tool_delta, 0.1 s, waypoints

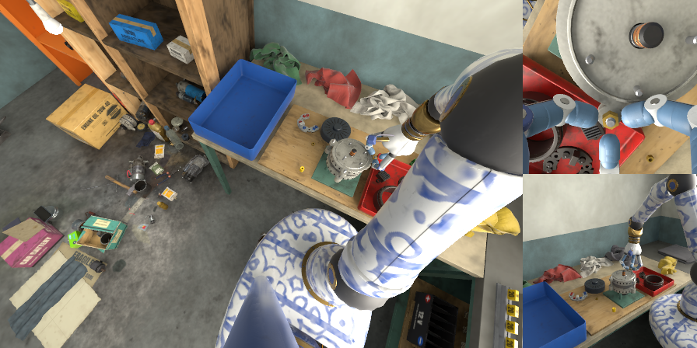R 368 571 308, -11 99 2, 40 2 91, 23, tips 0 -19 133, 17 10 133, -17 9 132. Base. Camera 711, 0 92 40, 100 0 0

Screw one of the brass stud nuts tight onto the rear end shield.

R500500501500500440491t500505500i496498500m504498500 B500500500
